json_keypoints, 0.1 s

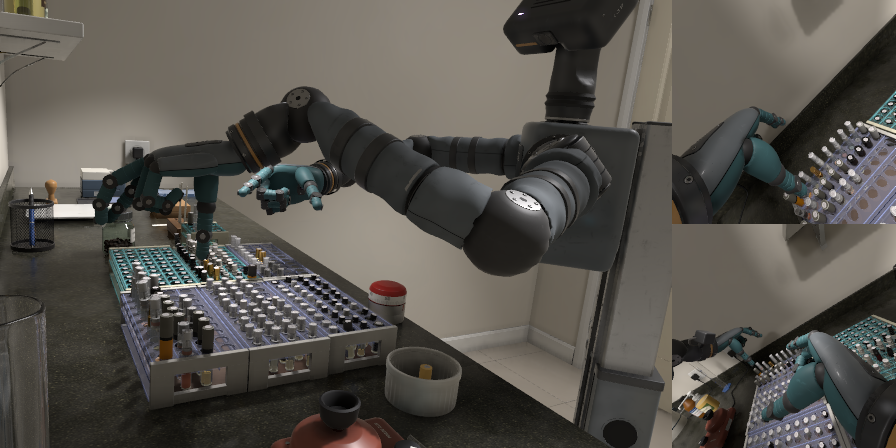R 468 199 193, -29 91 -28, 94 33 10, 71, tips 15 -12 123, 15 106 124, 6 44 74, -10 40 66, -22 39 59. L 523 441 178, 31 15 -94, -85 -40 -34, 96, tips 15 12 123, 23 -102 126, 6 -106 125, -10 -40 66, -22 -39 60. Camera 153 969 332, 27 -94 -20, -95 -29 8
{"right": {"points": [503.5, 89.0, 226.6, 425.4, 183.7, 188.8, 511.3, 213.8, 197.6], "thumb": [14.6, -11.8, 122.8], "index": [15.3, 105.6, 123.7], "middle": [6.2, 43.6, 74.4], "ring": [-9.8, 39.8, 66.0], "little": [-21.7, 39.0, 59.2]}, "left": {"points": [486.2, 423.4, 290.6, 473.5, 418.1, 158.0, 572.1, 464.7, 197.4], "thumb": [15.5, 12.0, 123.1], "index": [23.4, -101.8, 125.5], "middle": [6.2, -106.5, 125.4], "ring": [-9.9, -40.3, 65.9], "little": [-21.5, -38.9, 59.9]}}

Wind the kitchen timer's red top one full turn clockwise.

{"right": {"points": [502.9, 88.8, 227.0, 427.2, 184.4, 189.3, 508.6, 212.9, 197.6], "thumb": [15.6, -3.8, 124.8], "index": [15.3, 103.6, 124.7], "middle": [6.3, 43.6, 74.3], "ring": [-9.8, 39.7, 66.0], "little": [-21.4, 39.1, 58.9]}, "left": {"points": [485.5, 421.7, 290.7, 472.6, 416.3, 158.1, 571.7, 462.1, 197.4], "thumb": [15.5, 10.0, 124.1], "index": [24.5, -101.9, 125.5], "middle": [6.2, -104.5, 125.4], "little": [-21.7, -38.8, 59.8]}}
